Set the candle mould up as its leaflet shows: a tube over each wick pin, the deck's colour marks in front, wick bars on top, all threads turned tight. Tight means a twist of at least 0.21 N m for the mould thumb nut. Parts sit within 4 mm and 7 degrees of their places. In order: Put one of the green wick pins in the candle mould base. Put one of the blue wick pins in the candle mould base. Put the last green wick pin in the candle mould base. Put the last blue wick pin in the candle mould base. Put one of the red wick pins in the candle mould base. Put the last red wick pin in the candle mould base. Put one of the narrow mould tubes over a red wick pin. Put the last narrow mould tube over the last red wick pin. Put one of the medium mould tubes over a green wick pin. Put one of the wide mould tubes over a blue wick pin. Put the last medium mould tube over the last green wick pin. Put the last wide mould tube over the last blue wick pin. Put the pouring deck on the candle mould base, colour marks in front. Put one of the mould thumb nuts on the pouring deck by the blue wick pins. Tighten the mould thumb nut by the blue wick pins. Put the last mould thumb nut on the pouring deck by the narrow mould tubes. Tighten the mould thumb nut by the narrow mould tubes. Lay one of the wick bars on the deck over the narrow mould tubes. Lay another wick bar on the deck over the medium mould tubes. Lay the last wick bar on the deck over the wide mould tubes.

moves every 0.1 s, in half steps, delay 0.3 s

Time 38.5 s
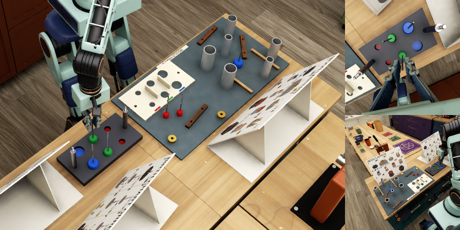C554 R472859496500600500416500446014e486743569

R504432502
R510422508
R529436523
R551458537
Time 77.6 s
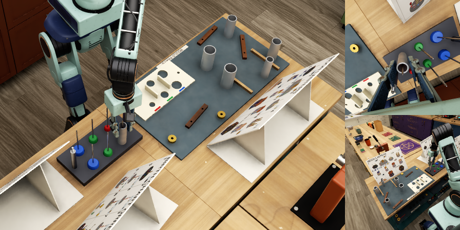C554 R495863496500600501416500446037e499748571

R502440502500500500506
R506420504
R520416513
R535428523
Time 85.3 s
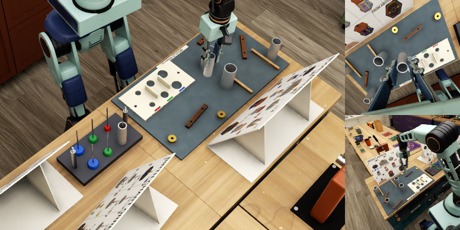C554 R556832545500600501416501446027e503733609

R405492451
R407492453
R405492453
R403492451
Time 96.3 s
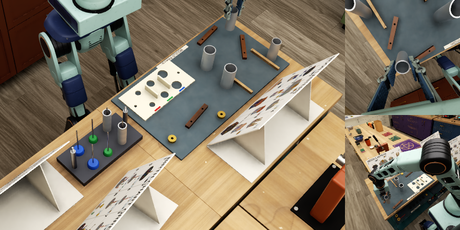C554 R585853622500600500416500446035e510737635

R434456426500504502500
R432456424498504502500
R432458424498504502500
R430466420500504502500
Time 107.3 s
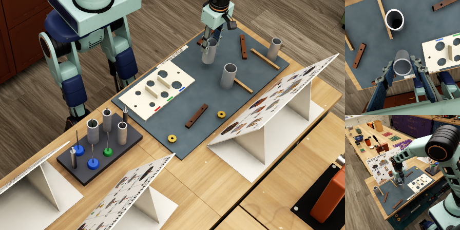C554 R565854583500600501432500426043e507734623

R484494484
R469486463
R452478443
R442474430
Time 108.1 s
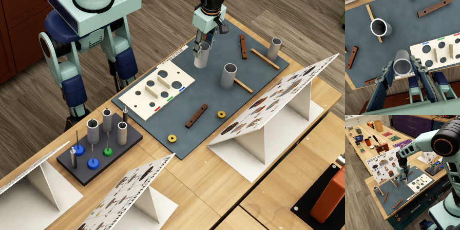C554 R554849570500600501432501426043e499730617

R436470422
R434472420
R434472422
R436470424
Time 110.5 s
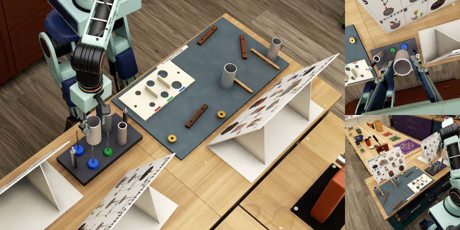C554 R474829474500600502432501426043e486752559

R502520498
R502546496
R502570496
R502578498e514520488
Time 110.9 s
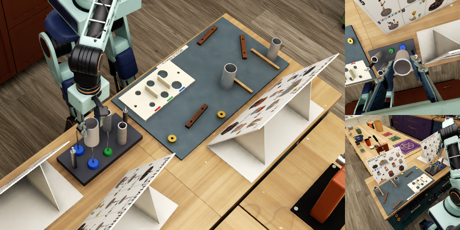C554 R474829474500600501432501426043e487752559

R500582500e516524486
R500582500498498500500
R500566500
R498548502
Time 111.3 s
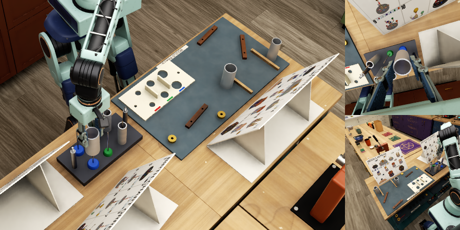C554 R474845473500600501432501426043e489757556

R500530500
R500520500
R500518500
R500516500
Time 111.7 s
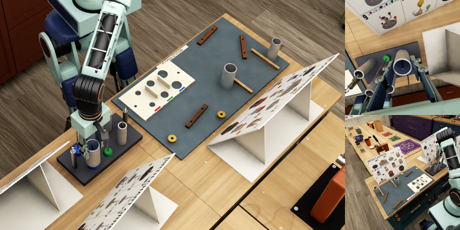C554 R474858473500600501433501426043e490760554

hold
hold
R500504502500500500510
hold
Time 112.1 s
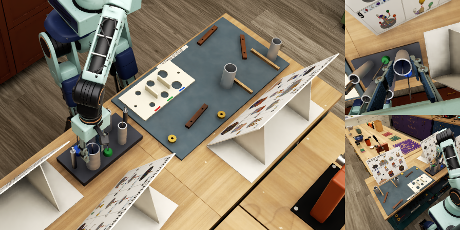C554 R474862473500600500433500426043e490761553

hold
hold
R500494498
R500476498
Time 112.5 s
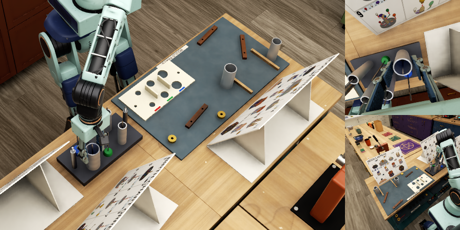C554 R474862473500600500433500426053e490761553

R500452500
R506426506
R514410512500500500497e503468528
R531420525e515466536
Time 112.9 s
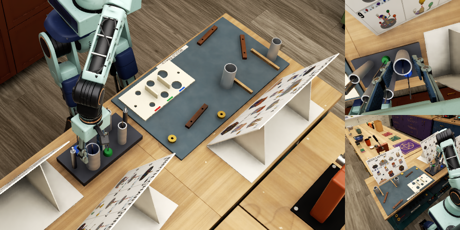C554 R474859473500600501433500426053e490759554

R551438539
R568460554
R576478562
R580490566
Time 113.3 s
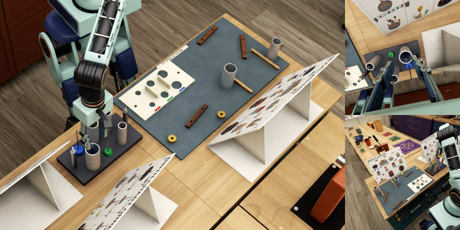C554 R479842477500600500433500426050e492751563

R582498566
R584502568
R580504566e527484553
R580506566
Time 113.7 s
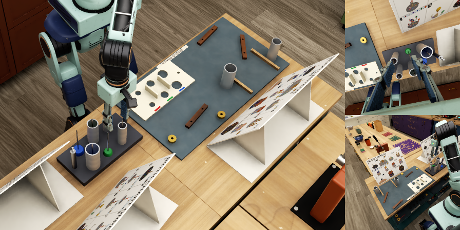C554 R496837491500600500433500426050e498743577

R584506568
R582506566
R582508568
R582508568
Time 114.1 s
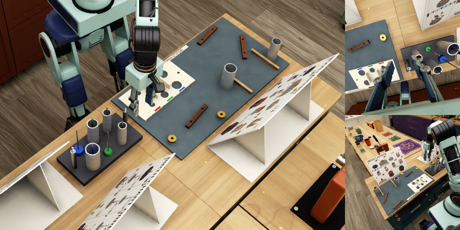C554 R513839506500600500433500426050e502739589

R582506566e521498539
R582508566e525500537
R582508568e523502535
R580508566
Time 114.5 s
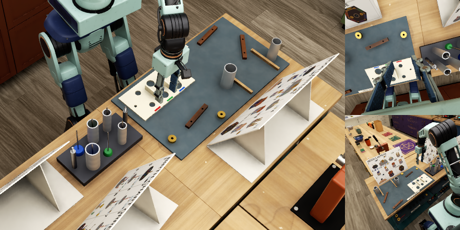C554 R531840521500600500433500426050e506737598

R580508566
R582508566
R580506566
R582508568
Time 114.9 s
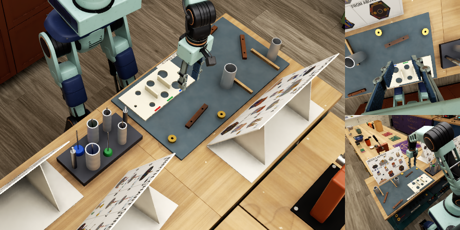C554 R549842536499600500433500426050e510738606

R580508566502502500500e531520529
R584508568e533522531
R584508568e531522527
R580508566e531524525
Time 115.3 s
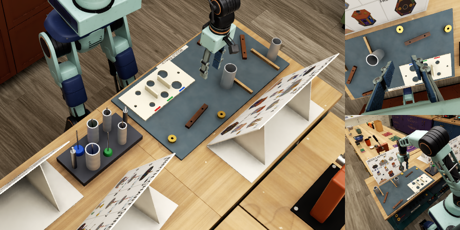C554 R567843550499600500433500426050e516741612

R578508566e531528525
R582508568e533530523
R580508568e533534521
R580508566e535538519
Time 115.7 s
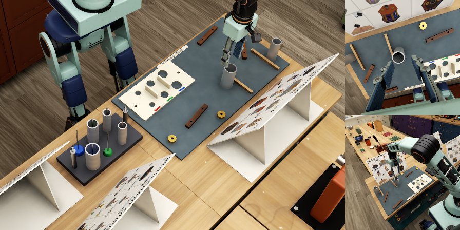C554 R584845565499600501432499427050e524747618

R582510568e538544517
R582510566e538548515
R578510564e538552511
R576510562e538556507
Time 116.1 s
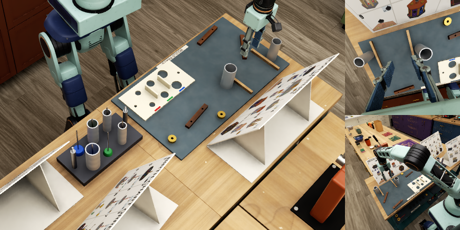C554 R602847580499600500432499426050e532756623

R568514556e534558501
R553514546502500498500e526550497
R537508531e520538497
R520502515
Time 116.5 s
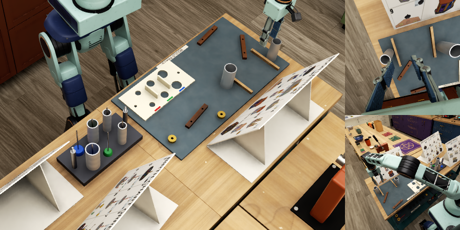C554 R620849594498600500432499426050e540769624

R506502504
hold
hold
R502524498
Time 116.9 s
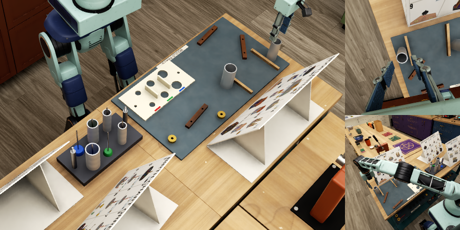C554 R626850600499600500432499427050e543774624

R504548496
R502558496
R500552500
R500536502498500498500
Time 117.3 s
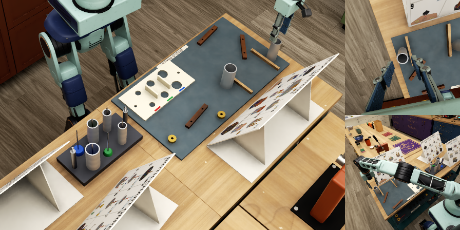C554 R626854599499600501432500426050e544776624

R500520500
hold
hold
hold
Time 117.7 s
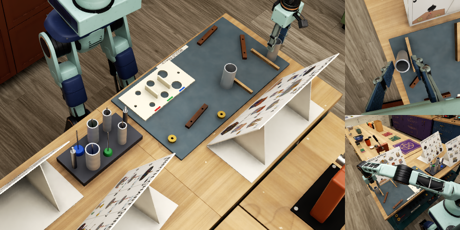C554 R627864599499600500432500426050e545778625

R500500500500500500480
hold
hold
hold
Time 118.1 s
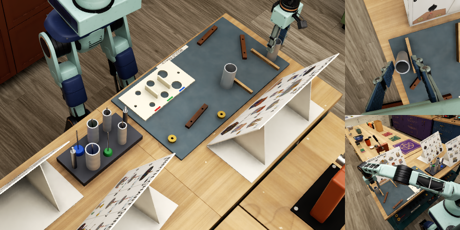C554 R627864599500600500432500426049e545778625

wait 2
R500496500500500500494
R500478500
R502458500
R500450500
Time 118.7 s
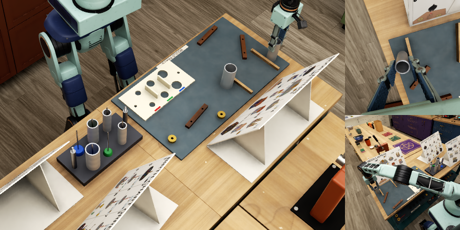C554 R627864599500600500432500426035e545778625

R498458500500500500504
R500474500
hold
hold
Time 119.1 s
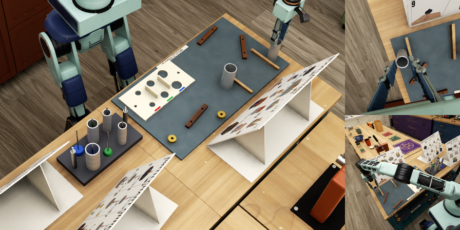C554 R627855599500600500432500426036e543774624

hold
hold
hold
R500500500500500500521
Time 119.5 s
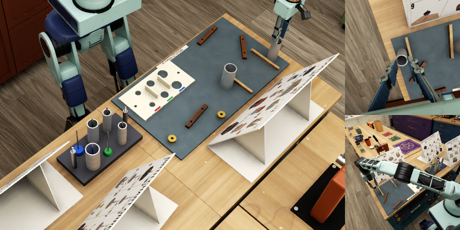C554 R627854599500600500432500426030e543774624

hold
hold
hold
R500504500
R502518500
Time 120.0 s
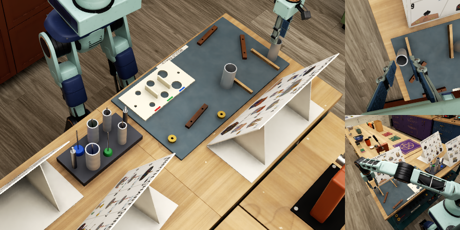C554 R627854599500600500432500426051e543774624

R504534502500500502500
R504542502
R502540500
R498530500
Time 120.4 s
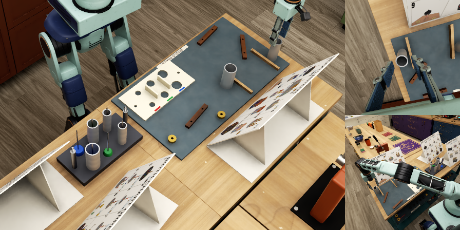C554 R627857599499600500432500426051e544776624

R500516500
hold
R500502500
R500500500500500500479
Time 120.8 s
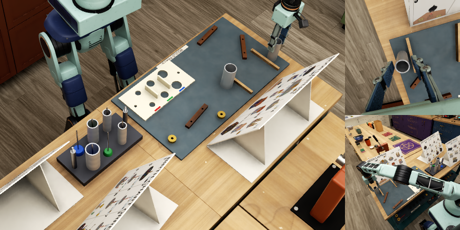C554 R627864599499600500432499426051e545779624

R500500500
hold
hold
hold
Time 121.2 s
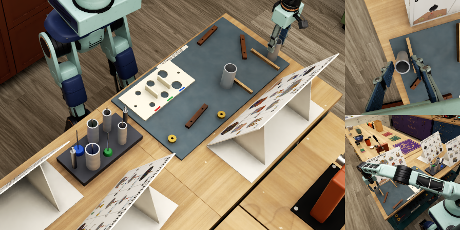C554 R627864599499600500432499426043e545779624

hold
R500496500
R500478500
R500458500
R500450500
R500456500
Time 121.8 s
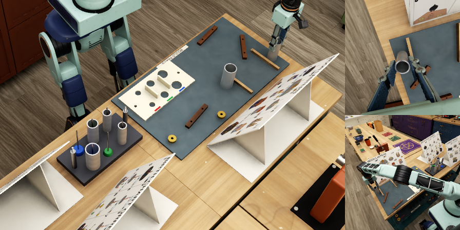C554 R627863599499600500432499426035e545778624

R500474500
hold
hold
hold
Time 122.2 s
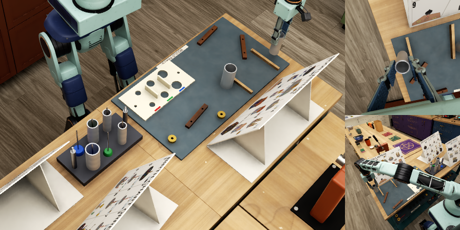C554 R627854599499600500432499426035e544775623

R482490485500502500500
R463480471500504500500
R443466454500508498500
R432462444500512500500
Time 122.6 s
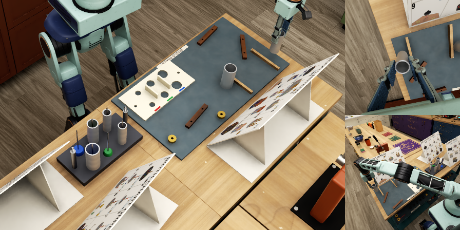C554 R626853598499600500432499427035e543774623

R424458438500512502500e458436501
R424458438500512502500e460444499
R424458440500512502500e458448493
R422460438498512502500
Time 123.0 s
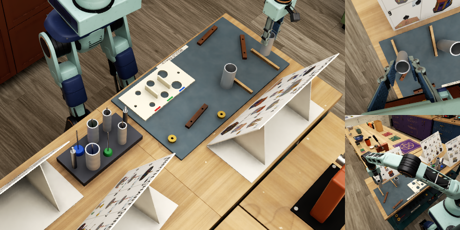C554 R612845586500600500426500432035e534759623

R422464436498512502500
R420468434500514502500
R418476434500514502500
R418484434500512502500
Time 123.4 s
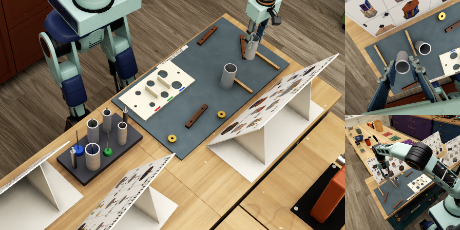C554 R595837573500600500421500439035e524747621

R418488434500512502500
R416490430500514502500e473482481
R416490432500514502500e474484483
R416490434500514500500e475484479
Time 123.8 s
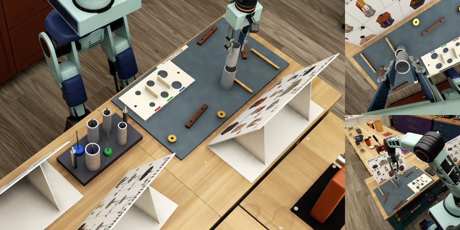C554 R577833559500600500415500448035e516740616

R416490432500514500500
R414490432500514502500
R414492432498512502500
R418490434498512502500
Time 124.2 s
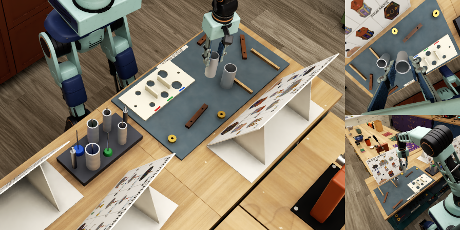C554 R558831544500600501410501457035e510736611

R414490432500514502500
R414490430500514500500
R414492430500514500500e491506466
R416492434500512500500e497508466
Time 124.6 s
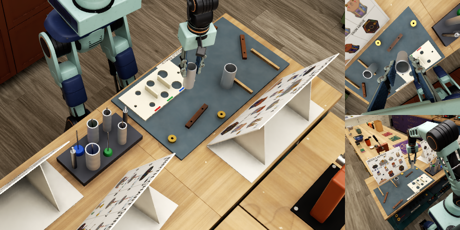C554 R540829529499600501406500466035e505735605

R418492434498512502500
R414490432498514502500
R414492432500514502500
R416492434500514500500
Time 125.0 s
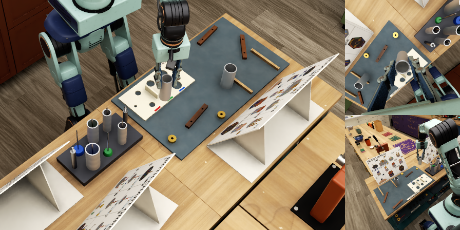C554 R522827514500600501403500475035e504736596

R418496434498514500500
R416500434498512500500
R422508438498512500500e490530442
R430514444500512500500
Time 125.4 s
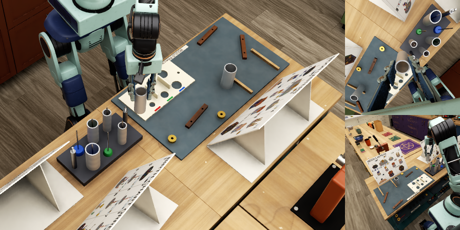C554 R503826499500600501401500486035e501740584

R443516454498508502500
R459512469498506502500
R480506485
R494502496
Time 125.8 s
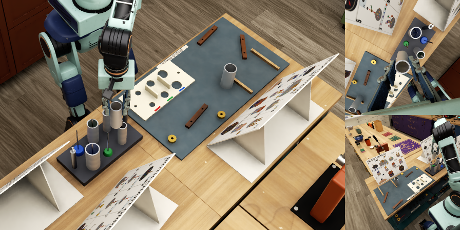C554 R488828487500600501400500494035e498746572

hold
hold
R500524500500500498500
R500550498
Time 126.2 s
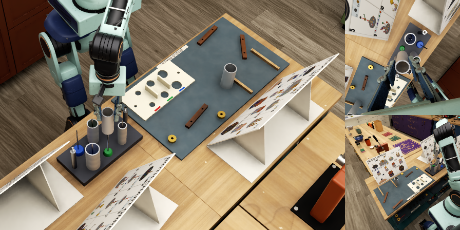C554 R485829485499600501400499495035e497747570

R500572498
R500582500
R500582500
R498578500e517526480
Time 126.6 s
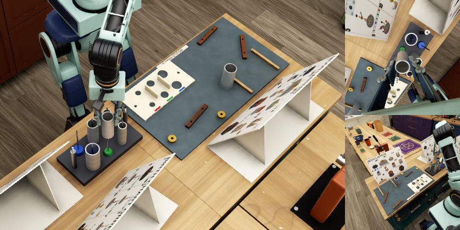C554 R485839485500600501400500495035e498749568

R500562500
R500544500
R500526500
R498520502
